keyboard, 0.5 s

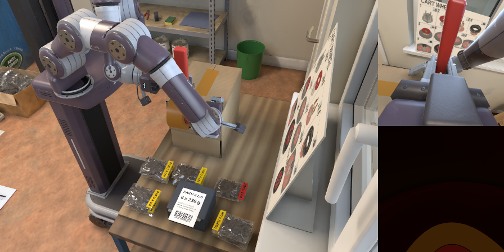R 52 688 763, 20 61 77, 14 -79 59, 94. L -39 526 727, 94 2 -35, -35 -4 -94, 26. Base. Camera 896, -4 69 72, 100 6 0

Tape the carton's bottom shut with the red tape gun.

L> d4 r1 w1 i1 x9
